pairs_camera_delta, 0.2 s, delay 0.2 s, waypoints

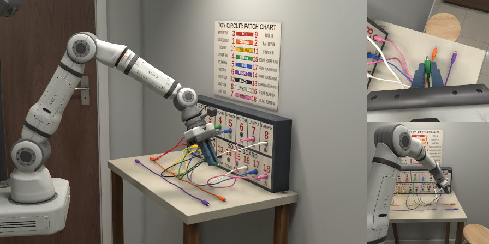R 96 128 1714, 40 91 -10, -62 19 -76, 12. Base. Camera 592, 1 -98 -20

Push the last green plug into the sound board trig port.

position x=+11 y=-29 z=+18 rotation rx=+1.0 ry=-8.7 rz=-2.3 grip=-12 | base forward=+0 left=+0 turn_left=+0.0
